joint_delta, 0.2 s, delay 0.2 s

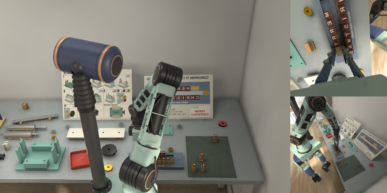R joints -27 37 42 125 -46 34 -46, 205 347 847, 0 1 -100, -52 -86 -1, 26. Torso joints 357. Base. Camera -286 -713 2015, 37 73 -58, 88 -47 -4

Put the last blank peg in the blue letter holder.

R546465555487557549448500 B500500500
